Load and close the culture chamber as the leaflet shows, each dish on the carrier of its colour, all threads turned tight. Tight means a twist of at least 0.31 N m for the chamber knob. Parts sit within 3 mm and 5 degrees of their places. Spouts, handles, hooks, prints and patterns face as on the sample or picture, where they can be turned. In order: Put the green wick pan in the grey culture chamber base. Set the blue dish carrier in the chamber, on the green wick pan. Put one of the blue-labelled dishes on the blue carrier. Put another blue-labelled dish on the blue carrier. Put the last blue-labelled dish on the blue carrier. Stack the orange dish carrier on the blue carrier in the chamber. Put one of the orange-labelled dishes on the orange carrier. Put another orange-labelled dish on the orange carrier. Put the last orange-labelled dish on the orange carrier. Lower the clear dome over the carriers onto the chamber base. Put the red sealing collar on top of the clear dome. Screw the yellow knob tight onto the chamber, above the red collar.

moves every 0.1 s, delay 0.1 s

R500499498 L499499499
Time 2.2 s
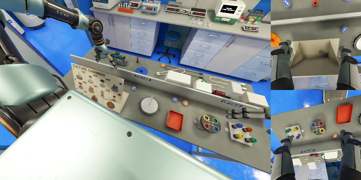C559 R622601269500600500412500548126t500425646i512574647m488574647e615496204 L450612372500600500588500452126t500575645i512426647m488426647e407510321 E528559

R500497498 L499497499
R500491499e499491502 L499491498e502491501
R500484499e500483503 L500483498e502483501
R500478499e499478502 L500477499e502478501
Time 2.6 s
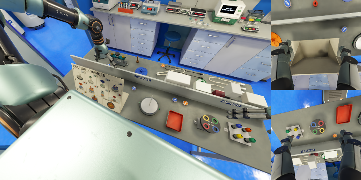C559 R622600269500600500412500548126t500425646i512574647m488574647e615497203 L450612372500600500588500452126t500575645i512426647m488426647e407511321 E528559

R499475498e498478500 L499475498e501478499
R499475498e498478500 L499475498e501478499
R499478498e499479502 L499478499e502478501
R500479499e500479503 L500479499e503478501
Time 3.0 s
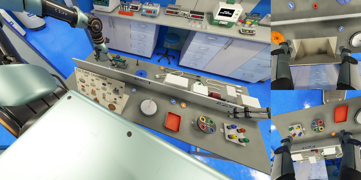C559 R622599269500600500412500547126t500425646i512574647m488574647e614497203 L450610372500600500588500452126t500575645i512426647m488426647e407510320 E528559

R500480499e500479503 L500479499e503479501
R500480499e500479502 L500479499e502479501
R499481498e500480502 L499480498e502480501
R499479498e500479502 L499479498e502479501
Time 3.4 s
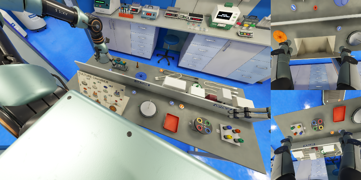C559 R622599269500600500412500548126t500425646i512574647m488574647e614497203 L450610372500600500588500452126t500575645i512426647m488426647e407510320 E528559

R500483498e501480504 L499483498e503480503
R500490499e502486505 L499490499e504485504
hold
R500499499 L500499499
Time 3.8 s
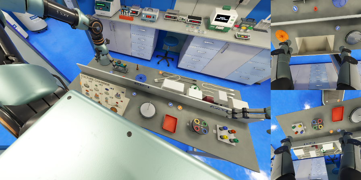C559 R622601269500600500412500548126t500425646i512574647m488574647e615497204 L450612373500600500588500452126t500575645i512426647m488426647e408510321 E528559

hold
hold
hold
E493497
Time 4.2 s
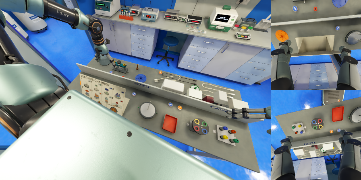C559 R622601269500600500412500548126t500425646i512574647m488574647e615496204 L450612372500600500588500452126t500575645i512426647m488426647e407510321 E528559

E471488
E440476
E413466
E405463
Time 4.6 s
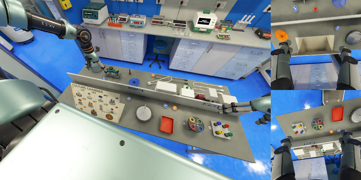C556 R616602286500600500406500534126t500425646i512574647m488574647e618497221 L430613362500600500594500466126t500575645i512426647m488426647e395511305 E520556

E419468
E448480
hold
hold
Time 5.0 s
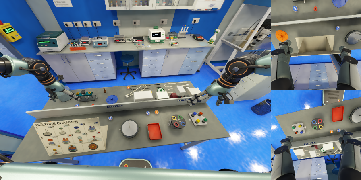C548 R593604318500600500400500502126t500425646i512574647m488574647e616499257 L392615332500600500600500498126t500575645i512426647m488426647e378513266 E501548

hold
hold
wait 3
L501499498
L503499499501498498500
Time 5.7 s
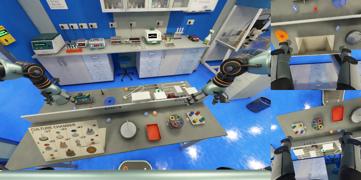C548 R591604320500600500400500500126t500425646i512574647m488574647e615500259 L391615329500600500600500500126t500575645i512426647m488426647e377513264 E500548

L505500499501496496500
L507500500501494495500
L509500500502493493500
L511499501502491491500
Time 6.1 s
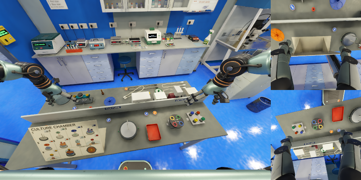C548 R591604320500600500400500500126t500425646i512574647m488574647e615500259 L393616330506600501600494506126t500575645i512426647m488426647e376514263 E500548

L514498502502489489500
L516498503502487487500
L518497505502486486500
L519495507502484484500
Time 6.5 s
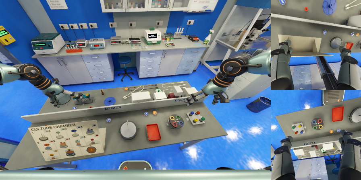C548 R591604320500600500400500500126t500425646i512574647m488574647e615500259 L400615332523597507594476523126t500575645i512426647m488426647e373517261 E500548

L519493508502482482500
L519491509502481480500
L519488512502479479500
L518484514501477477500
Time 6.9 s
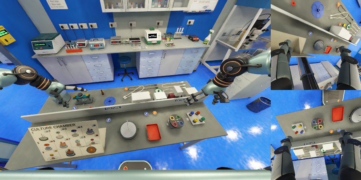C548 R591604320500600500400500500126t500425646i512574647m488574647e615500259 L409612337546587519574451546126t500575645i512426647m488426647e369523257 E500548

L516482515499477475500
L513480517498477473500
L510477519498475471500
L507475521497474469500
